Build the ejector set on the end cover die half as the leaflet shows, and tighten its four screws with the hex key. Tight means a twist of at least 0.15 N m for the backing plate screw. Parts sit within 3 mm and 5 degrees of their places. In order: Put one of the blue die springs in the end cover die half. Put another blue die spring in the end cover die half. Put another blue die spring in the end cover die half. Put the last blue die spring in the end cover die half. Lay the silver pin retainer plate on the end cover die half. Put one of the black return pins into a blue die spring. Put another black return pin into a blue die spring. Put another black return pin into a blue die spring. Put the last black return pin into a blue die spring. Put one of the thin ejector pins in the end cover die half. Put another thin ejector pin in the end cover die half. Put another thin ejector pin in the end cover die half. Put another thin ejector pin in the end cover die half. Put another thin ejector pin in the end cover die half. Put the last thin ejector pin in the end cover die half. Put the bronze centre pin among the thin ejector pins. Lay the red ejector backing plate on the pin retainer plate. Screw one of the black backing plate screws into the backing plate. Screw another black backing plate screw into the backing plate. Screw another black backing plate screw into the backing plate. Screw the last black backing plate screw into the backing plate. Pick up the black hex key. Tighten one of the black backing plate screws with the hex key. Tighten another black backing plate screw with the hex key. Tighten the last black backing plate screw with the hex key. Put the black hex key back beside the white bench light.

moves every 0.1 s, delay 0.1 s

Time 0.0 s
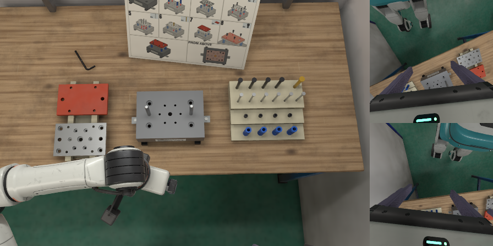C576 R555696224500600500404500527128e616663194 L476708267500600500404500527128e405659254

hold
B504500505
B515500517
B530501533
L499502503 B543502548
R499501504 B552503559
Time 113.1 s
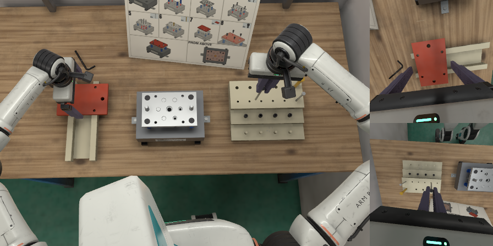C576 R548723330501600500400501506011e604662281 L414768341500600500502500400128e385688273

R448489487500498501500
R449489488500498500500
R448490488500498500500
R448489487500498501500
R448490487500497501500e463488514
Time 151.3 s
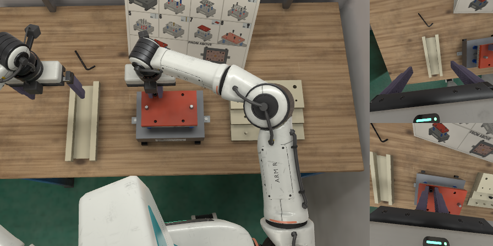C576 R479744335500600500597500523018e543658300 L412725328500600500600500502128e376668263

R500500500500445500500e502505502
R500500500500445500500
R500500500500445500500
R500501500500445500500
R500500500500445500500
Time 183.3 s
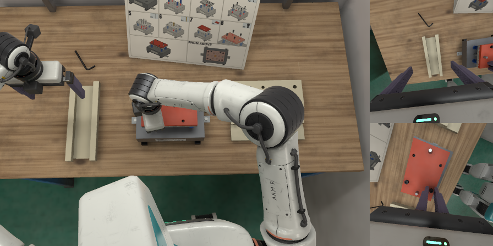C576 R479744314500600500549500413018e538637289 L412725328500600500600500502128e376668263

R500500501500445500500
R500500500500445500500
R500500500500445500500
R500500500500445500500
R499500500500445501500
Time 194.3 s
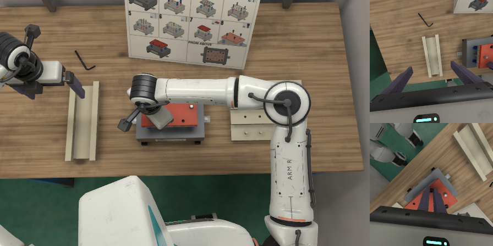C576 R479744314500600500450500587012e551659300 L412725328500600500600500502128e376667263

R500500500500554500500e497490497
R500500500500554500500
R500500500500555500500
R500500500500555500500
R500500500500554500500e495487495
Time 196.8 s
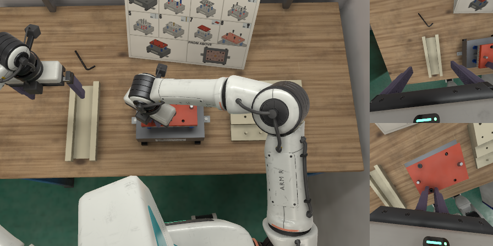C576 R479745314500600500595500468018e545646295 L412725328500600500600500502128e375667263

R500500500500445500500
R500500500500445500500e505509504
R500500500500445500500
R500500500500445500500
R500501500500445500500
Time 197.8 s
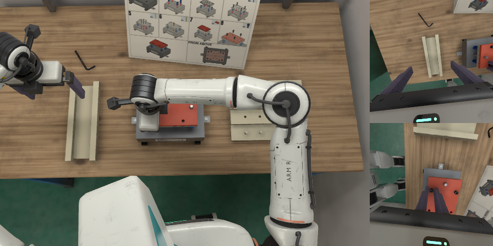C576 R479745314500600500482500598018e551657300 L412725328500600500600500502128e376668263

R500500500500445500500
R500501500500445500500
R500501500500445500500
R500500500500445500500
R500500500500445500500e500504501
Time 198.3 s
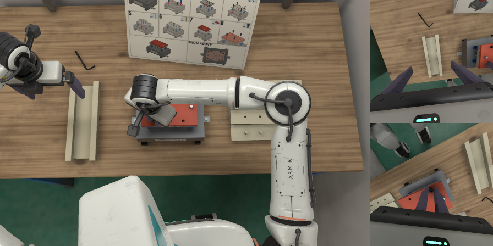C576 R479745314500600500406500535018e552663301 L412725328500600500600500502128e376668263

R500500500500445500500
R500500500500445500500
R500500500500445500500
R500500500500445499500
R500500500500445500500
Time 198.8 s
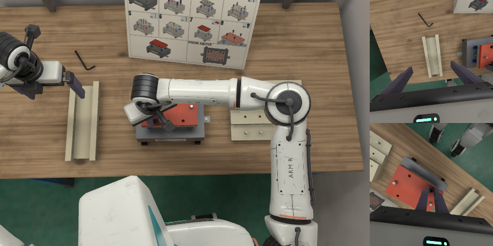C576 R479745314500600500422500437018e553666302 L412725328500600500600500502128e376668263

R500500499500449500500
R500500500501468500500
R500500500501488500500
hold
hold
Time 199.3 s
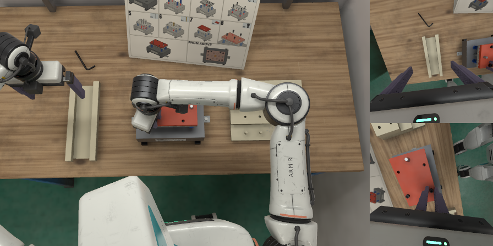C576 R479745314500600500462500407018e553668302 L412725328500600500600500502128e376668263

R500500500499504500491
R500500500499509500500e499495499
R500500500500525500500
R499500500501542500500
R500500501500550500500
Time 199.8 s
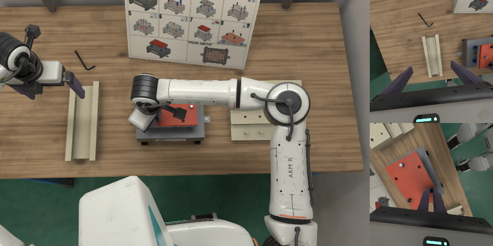C576 R479745314500600500425500434012e553666302 L412725328500600500600500502128e376668263

R500500501500552500500
R500500501500552500500
R500500501500552500500
R500500501500552500500e499490498
R500500501500551500500
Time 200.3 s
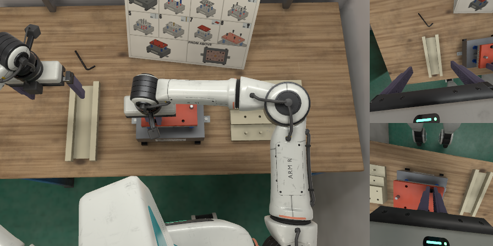C576 R479745314500600500401500516012e552663301 L412725328500600500600500502128e376668263

R500500501500551500500
R501500501500552500500
R501500501500552500500
R501500501500551499500
R501500501500551499500e496489497
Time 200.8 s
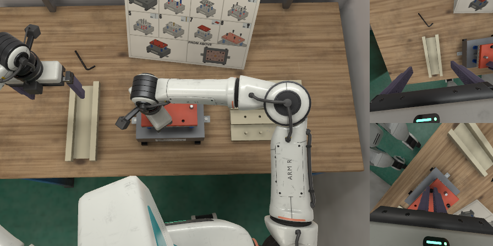C576 R479745314500600499466501594012e551660301 L412725328500600500600500502128e375668263

R501500500500552499500
R501500500501552500500
R501500500501551500500
R501500500500551500500
R501500500499551499500e494490496
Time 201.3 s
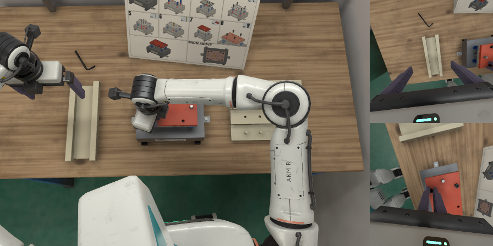C576 R479745314499600500551500586012e550655299 L412725328500600500600500502128e375667263

R501500500500552499500
R501500499500552499500
R501500499500551500500
R500500499500551500500
R500500499500551500500e492486493
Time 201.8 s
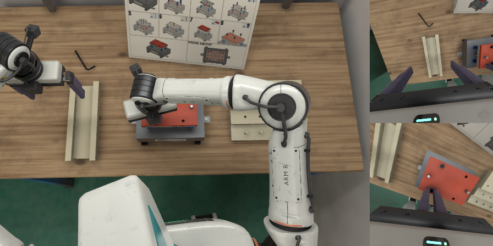C576 R479745314500600500600500497012e547649297 L412725328500600500600500502128e376668263

R500500499500551499500
R500500499500552499500
R500500499500552500500
R500500499500551500500
R500500499500547500508
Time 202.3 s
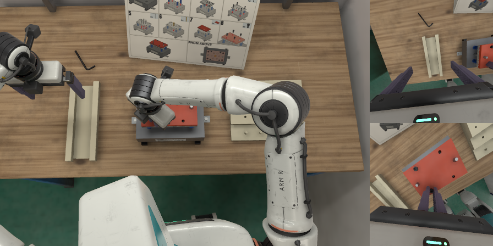C576 R479745314500600500562500422012e542642293 L412725328500600500600500502128e376668263

R500500499500530500500
hold
hold
hold
R499500501500500500500
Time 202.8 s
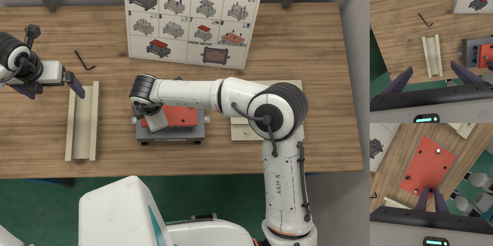C576 R479745314500600500539500408020e541640291 L412725328500600500600500502128e376668263

R499500501500497500500
R500500500500480500500
R501500500500461500500
R501500500500453500500
R500500501500452500500
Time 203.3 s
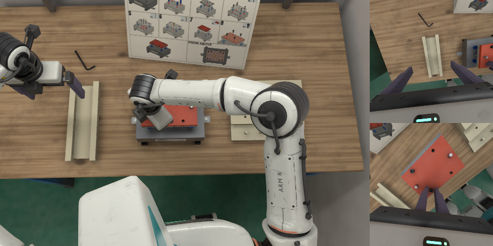C576 R479745314500600500583500444020e543644294 L412725328500600500600500502128e376668263

R500500500500451500500
R500500500500451500500
R500500500500452500500e505509505
R500500501500452500500
R500500500500451500500
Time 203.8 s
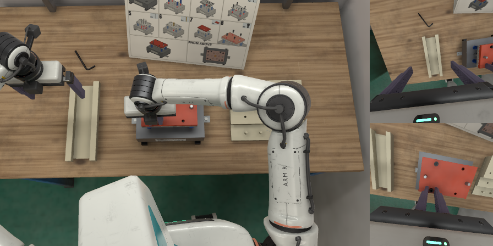C576 R479745314500600500595500532020e547650297 L412725328500600500600500502128e375667263

R500500500500451500500
R500500500500452500500
R500500500500452500500
R500500500500452500500e503506502
R500501500500451500500
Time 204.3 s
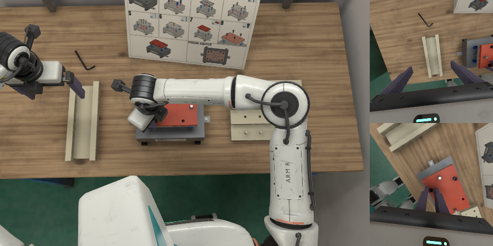C576 R479745314500600500541500591020e549655299 L412725328500600500600500502128e375668263

R500500500500451500500
R500500500499455500500
R500500500500472500500
R500501500500490500500
hold
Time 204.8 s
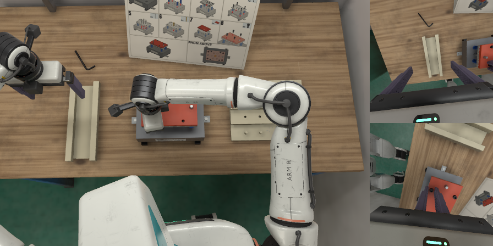C576 R479745314500600500480500598020e551658300 L412725328500600500600500502128e376668263

hold
R501488500500500500500
R505478500500498500504
R520480502500492500500
R537489505500486500500
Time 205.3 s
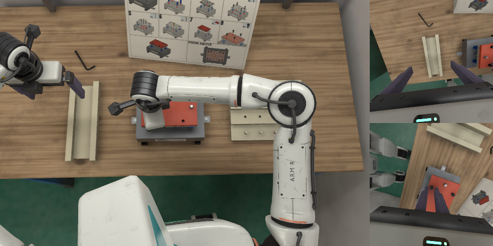C576 R483738314500600500475500597020e555655299 L412725328500600500600500502128e376668263

R545496507500483500500
R546500506499481500500e541500493
R546502506499481499500
R546503506500482499500
R546505506500482499500
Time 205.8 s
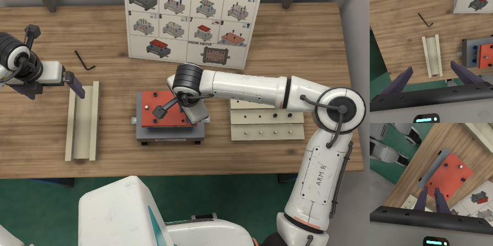C576 R508738318500600500444500583024e578657295 L412725328500600500600500502128e375668263

R546508506500481499500
R546512506500481499500
R546516506500482500500
R546518506499482500500e532511482
R546519506499481499500
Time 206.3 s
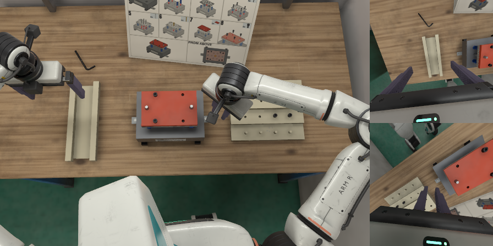C576 R533745321499600500419500558024e599663286 L412725328500600500600500502128e375667263

R546519506500481499500
R546520505500482499500
R546520506501482500500
R546520506500481500500
R546519506500481499500
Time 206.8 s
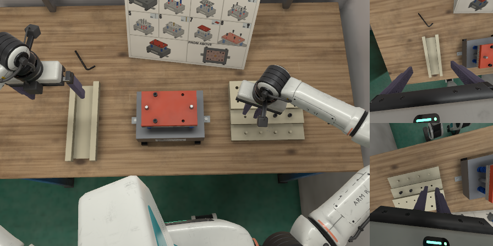C576 R558756324499600500404499527024e612671274 L412725328500600500600500502128e375667263

R545519506500482499500
R541520506501483499500e512506484
R535521505500485499500
R522517503500491500500
R510514501500496500500
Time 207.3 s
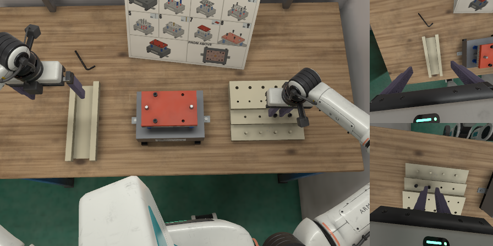C576 R578767326499600499400499499024e618675267 L412725328500600500600500502128e375668263

R503509501
R500506500
hold
hold
hold
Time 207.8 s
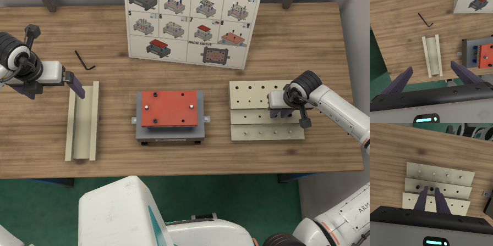C576 R579769326500600500400500498024e618676267 L412725328500600500600500502128e376668263

R499508501
R499515501500500500485
R499512501
hold
hold
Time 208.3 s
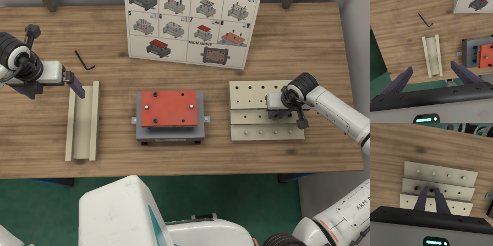C576 R578774327500600499400500498024e617677269 L412725328500600500600500502128e376668263

hold
hold
R500498500
R500488500
R499475500
R496461500500499500500
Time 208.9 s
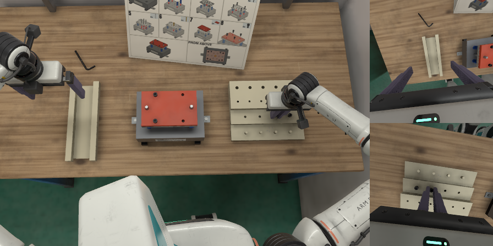C576 R578770326500600500400500498012e618676268 L412725328500600500600500502128e376668263

R490454501500497500500e500485498
R473462503500491500500
R457475505500486500500
R449483505499484499500
R447484505499483500500
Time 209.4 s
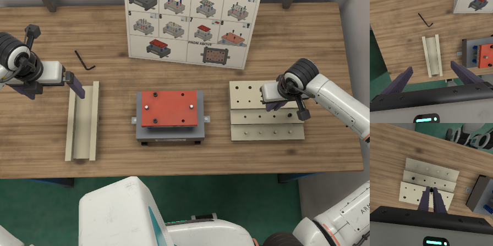C576 R564751328500600500402500483012e612669274 L412725328500600500600500502128e376668263

R447484505500483500500e470486528
R447485506500483501500
R447485507500483501500
R448485506500483500500
R448484505500483500500
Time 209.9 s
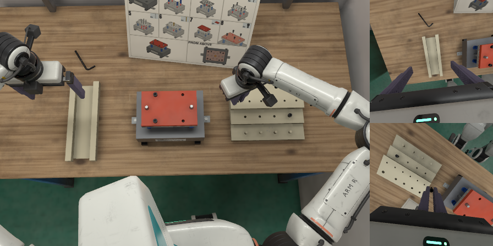C576 R535743332500600500412500452012e593663290 L412725328500600500600500502128e376668263

R447485505500483501500
R447485505500484501500e458493517
R449486506501484500500e457493514
R455493505501486501500e461497511
R465503504500489501500
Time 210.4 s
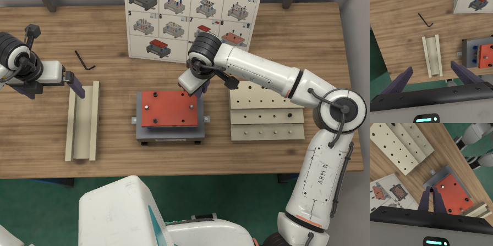C576 R505735335500600500433500426012e570661299 L412725328500600500600500502128e376668263

R481509503500493500500
R493510501
R499508500
R500504500
R500502500
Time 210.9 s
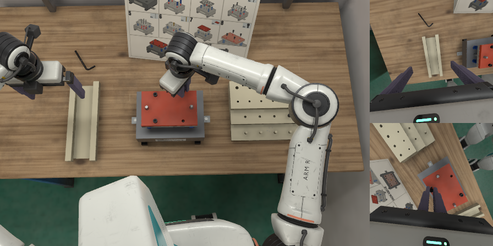C576 R500739335501600500438500422012e565663300 L412725328500600500600500502128e376668263

hold
hold
hold
hold
R500503500
R500506500
